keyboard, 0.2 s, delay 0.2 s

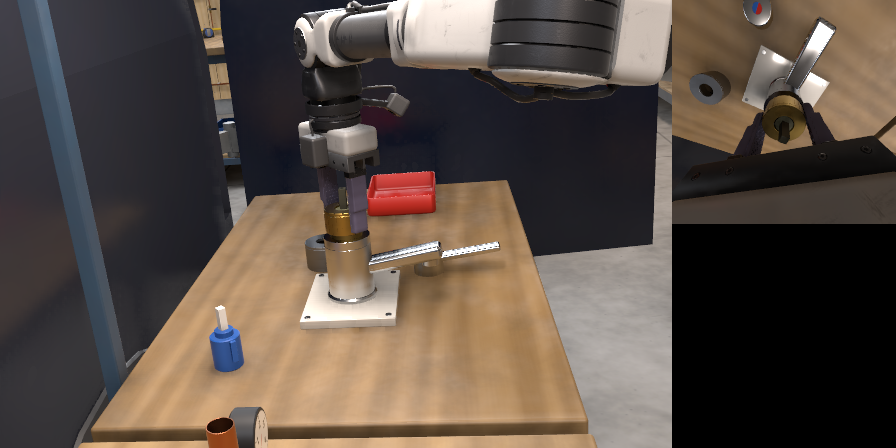R -20 311 924, 0 100 0, 54 0 -84, 51. Base. Camera 431, -3 33 94, 99 10 0

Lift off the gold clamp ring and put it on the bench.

> r1 q23 x15
